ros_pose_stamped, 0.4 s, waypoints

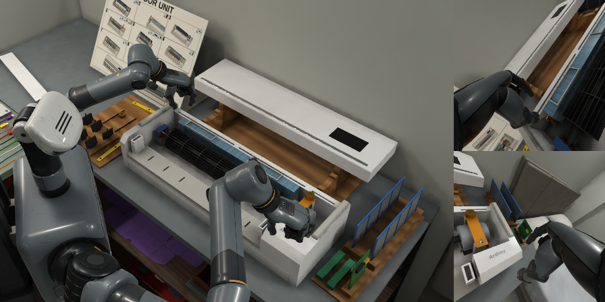R 548 -173 210, 1 4 -100, 88 -48 -1, 38, tips 16 9 123, 27 83 125, 6 44 74, -13 40 66. L 446 436 180, 4 1 -100, -100 -8 -4, 21, tips 17 -21 123, 26 -72 125, 6 -43 74, -13 -40 66. Base. Camera 173 -793 1165, 24 68 -69, 94 -33 0
right_pose: {position: {x: 0.5480, y: -0.1728, z: 0.2096}, orientation: {x: -0.860, y: -0.510, z: -0.016, w: 0.013}}
right_gripper: {position: 0.0380}
right_thumb: {thumb_x: 0.0163, thumb_y: 0.0089, thumb_z: 0.1234}
right_index: {index_x: 0.0268, index_y: 0.0829, index_z: 0.1248}
right_middle: {middle_x: 0.0056, middle_y: 0.0439, middle_z: 0.0745}
right_ring: {ring_x: -0.0131, ring_y: 0.0401, ring_z: 0.0663}
left_pose: {position: {x: 0.4462, y: 0.4365, z: 0.1797}, orientation: {x: -0.735, y: 0.678, z: -0.012, w: 0.017}}
left_gripper: {position: 0.0206}
left_thumb: {thumb_x: 0.0166, thumb_y: -0.0206, thumb_z: 0.1234}
left_index: {index_x: 0.0258, index_y: -0.0721, index_z: 0.1251}
left_middle: {middle_x: 0.0056, middle_y: -0.0434, middle_z: 0.0745}
left_ring: {ring_x: -0.0131, ring_y: -0.0400, ring_z: 0.0664}
base: {forward: 0.0000, left: 0.0000, turn_left: 0.000}

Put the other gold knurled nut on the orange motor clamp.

right_pose: {position: {x: 0.5481, y: -0.1730, z: 0.2095}, orientation: {x: -0.860, y: -0.510, z: -0.016, w: 0.012}}
right_gripper: {position: 0.0388}
right_thumb: {thumb_x: 0.0166, thumb_y: 0.0081, thumb_z: 0.1234}
right_index: {index_x: 0.0269, index_y: 0.0835, index_z: 0.1247}
right_middle: {middle_x: 0.0056, middle_y: 0.0438, middle_z: 0.0737}
right_ring: {ring_x: -0.0133, ring_y: 0.0405, ring_z: 0.0661}
left_pose: {position: {x: 0.3484, y: 0.5500, z: 0.1690}, orientation: {x: -0.793, y: 0.609, z: -0.007, w: 0.021}}
left_gripper: {position: 0.0209}
left_thumb: {thumb_x: 0.0165, thumb_y: -0.0207, thumb_z: 0.1234}
left_index: {index_x: 0.0258, index_y: -0.0718, index_z: 0.1251}
left_middle: {middle_x: 0.0056, middle_y: -0.0436, middle_z: 0.0742}
